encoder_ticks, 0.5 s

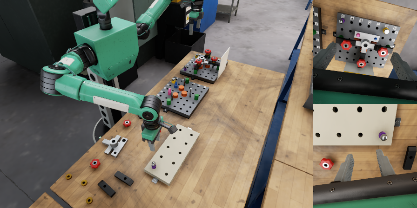R joints 116 38 -125 75 -65 77 10, 708 -318 127, 3 2 -100, 31 -95 -1, 46. L joints 12 114 10 117 122 -98 39, 386 453 286, 0 -1 -100, -18 98 0, 110. Torso joints 568. Base. Camera 1070 -683 824, -50 54 -67, 75 66 -4
3364,2475,631,2898,1306,2924,2165,46,2186,3348,2157,3380,3434,938,2492,110,568,0,0,2048

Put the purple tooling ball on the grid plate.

3299,2467,627,2793,1302,2921,2085,46,2188,3347,2156,3380,3434,937,2492,110,568,0,0,2048
